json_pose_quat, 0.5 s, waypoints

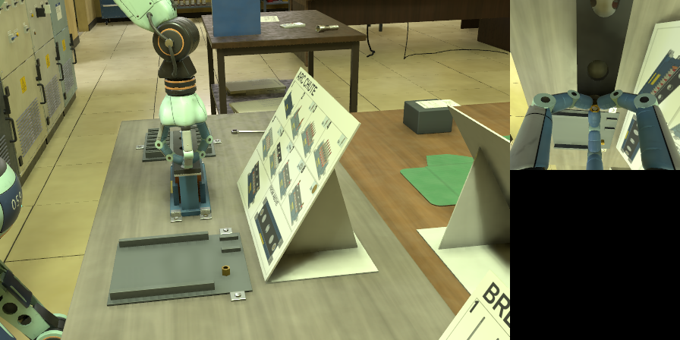R 451 -129 107, 0 0 -100, 90 -43 0, 9, tips 0 -13 132, 11 6 131, -11 6 132. Base. Camera 448 -1238 530, 12 92 -37, 99 -14 -3
{"arm": {"position": [0.451, -0.129, 0.107], "rotation": [0.003, 0.846, 0.534, 0.000], "gripper": 0.009, "thumb": [0.000, -0.013, 0.132], "index": [0.011, 0.006, 0.131], "middle": [-0.011, 0.006, 0.132]}, "base": [0.000, 0.000, 0.000]}

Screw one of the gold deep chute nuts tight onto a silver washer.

{"arm": {"position": [0.451, -0.130, 0.107], "rotation": [0.001, 1.000, 0.003, 0.004], "gripper": 0.000, "thumb": [0.000, -0.007, 0.128], "index": [0.003, -0.001, 0.125], "middle": [-0.001, 0.001, 0.125]}}
